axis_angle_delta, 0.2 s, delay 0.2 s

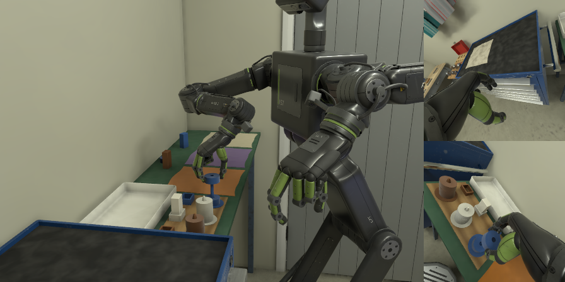R 345 -11 98, -1 0 -100, 100 -1 -1, 41, tips 15 17 124, 24 73 125, 7 73 125, -10 43 56, -22 42 51. L 331 529 237, 1 0 -100, -99 -17 -1, 64, tips 15 -7 125, 24 -86 125, 6 -86 125, -10 -40 66, -22 -39 60. Base. Camera 620 1065 532, -24 -93 -28, -97 26 -2

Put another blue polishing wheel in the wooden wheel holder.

right position: 0.0 0.0 -1.1; gripper: 2.6; thumb: 0.1 1.3 -0.2; index: -0.1 -0.7 -0.1; middle: 0.0 -0.8 -0.2; ring: 0.0 0.0 0.0; little: 0.1 -0.1 0.1
left position: 0.0 0.0 0.0; rotation: 0.93 -0.36 0.05 0.1; thumb: 0.0 0.0 0.0; index: 0.0 0.0 0.0; middle: 0.0 0.0 0.0; ring: 0.0 0.0 0.0; little: 0.0 0.0 0.0
base: 0.0 0.0 0.0
